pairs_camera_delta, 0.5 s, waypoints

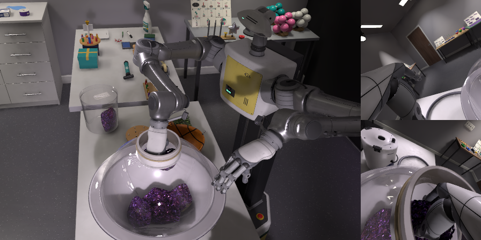R -71 150 1186, 0 60 80, -20 79 -58, 18, tips 15 27 135, 26 61 136, 6 61 136, -11 60 132. L 146 174 917, -35 85 39, 73 -1 68, 104, tips 9 10 133, 25 -112 135, 6 -113 135, -11 -113 131. Base. Camera 1204, 5 -78 -62

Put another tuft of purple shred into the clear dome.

R: position x=+0 y=+9 z=+7 rotation rx=-0.2 ry=+0.0 rz=+0.1 grip=-15 thumb thumb_x=+1 thumb_y=+8 thumb_z=-1 index index_x=-1 index_y=-4 index_z=-1 middle middle_x=+0 middle_y=-3 middle_z=-1 ring ring_x=+0 ring_y=-2 ring_z=-1 | L: position x=+0 y=+0 z=+0 | base forward=+0 left=+0 turn_left=+0.0
